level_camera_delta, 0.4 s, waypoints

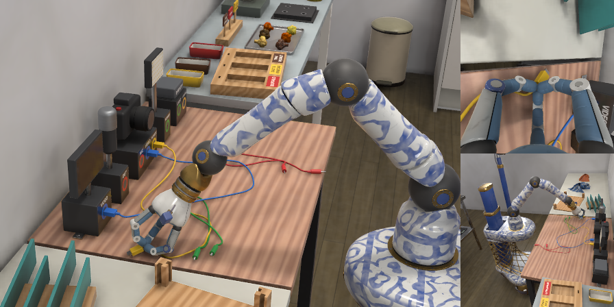R -157 977 1391, -56 81 -19, -66 -30 69, 2, tips 0 -9 133, 7 4 130, -8 6 133. Base. Camera 989, 2 47 88, 100 -3 0

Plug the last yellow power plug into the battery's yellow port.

R500506500502500495498t500505497i499499500m506495495
